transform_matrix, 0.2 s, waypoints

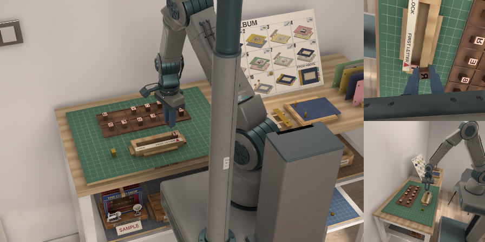R 486 87 908, 0 0 -100, 96 27 0, 19. Base. Camera -822 493 1932, 76 -26 -60, -33 -94 -1
matrix: -0.272 0.962 0.001 0.486 0.962 0.272 -0.002 0.087 -0.002 0.001 -1.000 0.908; gripper: 0.019
base: 0.000 0.000 0.000

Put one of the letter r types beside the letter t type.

matrix: -0.066 0.998 -0.011 0.468 0.998 0.066 0.002 0.096 0.002 -0.011 -1.000 0.900; gripper: 0.000
